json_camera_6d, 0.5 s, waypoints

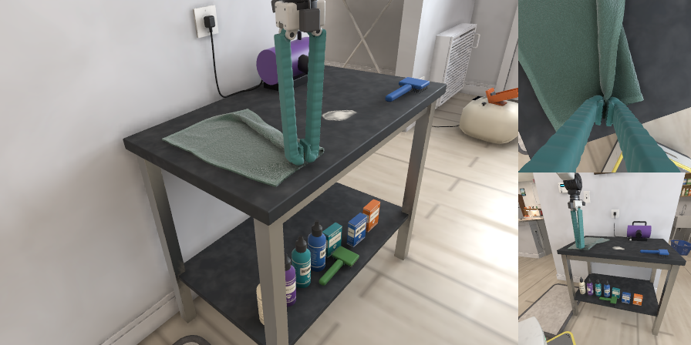R 95 -47 818, 7 86 51, 94 -23 26, 2. Camera 1202, -7 -85 -51
{"arm": {"position": [0.095, -0.047, 0.818], "rotation": [-0.345, -0.459, 0.819, 0.936, -0.235, 0.263], "gripper": 0.002}}

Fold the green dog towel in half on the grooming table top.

{"arm": {"position": [0.079, -0.054, 0.796], "rotation": [-0.562, -0.390, 0.730, 0.824, -0.340, 0.453], "gripper": 0.000}}
